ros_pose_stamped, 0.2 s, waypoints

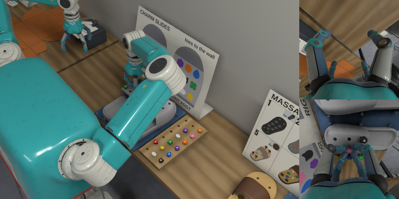R 429 51 96, 0 0 -100, -74 67 0, 14, tips 0 -14 123, 14 0 123, 0 14 123, -13 0 123. L 346 350 157, -1 0 -100, 6 -100 0, 109, tips 0 61 123, 61 0 123, 0 -61 123, -61 0 123. Base. Camera -151 -773 1075, 42 54 -73, 78 -62 -1
right_pose: {position: {x: 0.4289, y: 0.0511, z: 0.0961}, orientation: {x: 0.406, y: -0.914, z: -0.001, w: 0.002}}
right_gripper: {position: 0.0140}
right_thumb: {thumb_x: 0.0000, thumb_y: -0.0137, thumb_z: 0.1225}
right_index: {index_x: 0.0141, index_y: 0.0000, index_z: 0.1226}
right_middle: {middle_x: 0.0000, middle_y: 0.0138, middle_z: 0.1227}
right_ring: {ring_x: -0.0132, ring_y: 0.0000, ring_z: 0.1230}
left_pose: {position: {x: 0.3460, y: 0.3498, z: 0.1571}, orientation: {x: -1.000, y: -0.028, z: 0.003, w: 0.001}}
left_gripper: {position: 0.1086}
left_thumb: {thumb_x: 0.0000, thumb_y: 0.0610, thumb_z: 0.1231}
left_index: {index_x: 0.0610, index_y: 0.0000, index_z: 0.1230}
left_middle: {middle_x: 0.0000, middle_y: -0.0609, middle_z: 0.1231}
left_ring: {ring_x: -0.0611, ring_y: 0.0000, ring_z: 0.1230}
base: {forward: 0.0000, left: 0.0000, turn_left: 0.000}

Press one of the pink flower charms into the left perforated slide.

right_pose: {position: {x: 0.4295, y: 0.0509, z: 0.0926}, orientation: {x: 0.406, y: -0.914, z: 0.000, w: 0.001}}
right_gripper: {position: 0.0004}
right_thumb: {thumb_x: 0.0000, thumb_y: -0.0077, thumb_z: 0.1196}
right_index: {index_x: 0.0049, index_y: 0.0000, index_z: 0.1179}
right_middle: {middle_x: 0.0000, middle_y: 0.0048, middle_z: 0.1181}
right_ring: {ring_x: -0.0033, ring_y: 0.0000, ring_z: 0.1182}
left_pose: {position: {x: 0.3459, y: 0.3498, z: 0.1571}, orientation: {x: -1.000, y: -0.028, z: 0.003, w: 0.001}}
left_gripper: {position: 0.1082}
left_thumb: {thumb_x: 0.0000, thumb_y: 0.0608, thumb_z: 0.1231}
left_index: {index_x: 0.0611, index_y: 0.0000, index_z: 0.1229}
left_middle: {middle_x: 0.0000, middle_y: -0.0608, middle_z: 0.1231}
left_ring: {ring_x: -0.0611, ring_y: 0.0000, ring_z: 0.1229}
